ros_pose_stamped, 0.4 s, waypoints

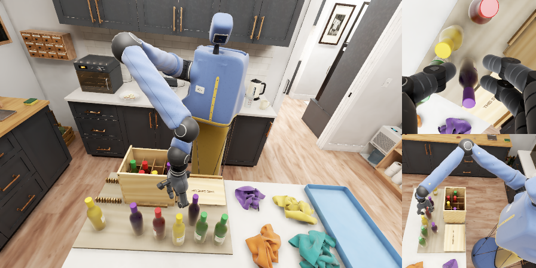R 819 108 308, -1 0 -100, -62 -79 1, 33, tips 0 -29 177, 15 27 178, -15 27 178. Base. Camera 1250 305 1016, -77 -22 -59, -34 94 9
pose: {position: {x: 0.8188, y: 0.1083, z: 0.3076}, orientation: {x: 0.945, y: -0.326, z: -0.006, w: 0.004}}
gripper: {position: 0.0331}
thumb: {thumb_x: 0.0000, thumb_y: -0.0287, thumb_z: 0.1768}
index: {index_x: 0.0152, index_y: 0.0270, index_z: 0.1780}
middle: {middle_x: -0.0152, middle_y: 0.0268, middle_z: 0.1778}
base: {forward: 0.0000, left: 0.0000, turn_left: 0.000}

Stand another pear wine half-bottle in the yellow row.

pose: {position: {x: 0.8552, y: 0.1349, z: 0.3040}, orientation: {x: 0.960, y: -0.281, z: 0.001, w: -0.001}}
index: {index_x: 0.0152, index_y: 0.0266, index_z: 0.1779}
middle: {middle_x: -0.0152, middle_y: 0.0269, middle_z: 0.1777}
